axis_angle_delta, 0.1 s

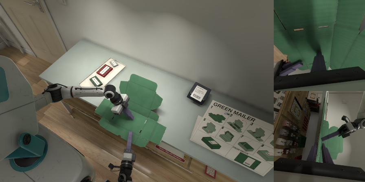R 398 -124 810, 89 43 -14, 15 1 99, 20. L 498 -70 819, 6 -50 -86, 99 11 0, 0. Base. Camera 131 -315 1776, 49 28 -83, 51 -86 2

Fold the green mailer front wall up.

right position: 0.2 0.0 0.6; rotation: -0.05 1.00 0.00 8.9; gripper: 2.0
left position: -0.1 0.0 -0.7; rotation: 0.53 0.83 -0.13 0.4; gripper: 0.0
base: 0.0 0.0 0.0
